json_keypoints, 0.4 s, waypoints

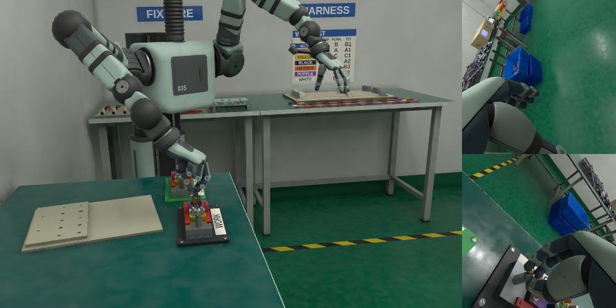R 524 -288 70, 0 0 -100, 67 74 0, 4, tips 6 31 103, 21 46 104, 4 49 105, -8 36 47. L 481 289 236, 0 0 -100, -100 0 0, 81, tips 13 10 103, 18 -89 104, 3 -89 105, -11 -90 102. Base. Camera 1299 -837 416, -73 63 -27, 66 75 -3
{"right": {"points": [523.5, -287.8, 189.8, 515.5, -296.4, 69.8, 531.5, -279.0, 69.8], "thumb": [6.2, 31.1, 103.3], "index": [20.8, 45.6, 104.5], "middle": [3.6, 49.1, 105.2], "ring": [-8.5, 35.9, 46.9]}, "left": {"points": [480.8, 289.0, 356.0, 430.4, 289.0, 236.1, 531.0, 289.0, 236.0], "thumb": [12.6, 10.3, 103.3], "index": [17.7, -89.0, 104.3], "middle": [3.4, -89.5, 105.3], "ring": [-10.5, -90.1, 102.1]}, "base": [0.0, 0.0, 0.000]}

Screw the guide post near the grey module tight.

{"right": {"points": [527.9, -288.3, 194.7, 515.6, -301.2, 74.9, 538.8, -276.6, 74.6], "thumb": [10.9, 26.1, 104.2], "index": [20.2, 51.9, 105.4], "middle": [4.6, 53.1, 105.1], "ring": [-8.4, 34.8, 53.0]}, "left": {"points": [481.5, 289.0, 355.5, 431.1, 289.0, 235.5, 531.7, 289.0, 235.5]}, "base": [-0.1, 0.0, 0.000]}
